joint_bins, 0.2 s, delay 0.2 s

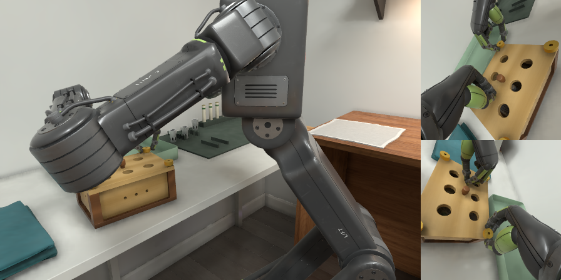R joints 48 38 -73 131 28 -82 57, 374 -56 881, 0 0 -100, 90 43 0, 19, tips 11 29 124, 25 64 125, 6 63 124, -10 43 56, -22 42 51. L joints 53 48 -66 110 78 -58 -21, 418 100 880, 0 -1 -100, -27 96 -1, 0, tips 13 -43 123, 18 -50 125, 4 -48 124, -10 -43 56, -22 -41 51. Torso joints 435. Base. Camera -26 768 1192, 22 -92 -31, -97 -22 -3

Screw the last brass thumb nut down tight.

128 128 128 128 128 128 128 83 128 129 129 128 128 128 128 128 129 128 128 129 128 128 129 128 128 128 128 128 128 128 0 128 128 128 128 128 128 128 128 128 128 128 128 128 128 128 128 128 128 128
